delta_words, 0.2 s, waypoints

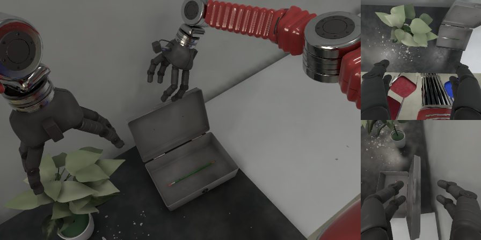R -114 592 616, -51 82 -24, -49 -5 87, 69, tips 18 -43 147, 18 43 147, -18 43 147, -18 -42 147. L -226 415 277, 0 100 0, 83 0 55, 126, tips 18 74 147, 18 -74 147, -18 -74 147, -18 74 147. Camera 860, -8 77 64, 99 10 0

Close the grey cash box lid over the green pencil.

R left 2 down 4 away 1 cw 1 open 1t500500500i500501500m500501500r500499500 L right 0
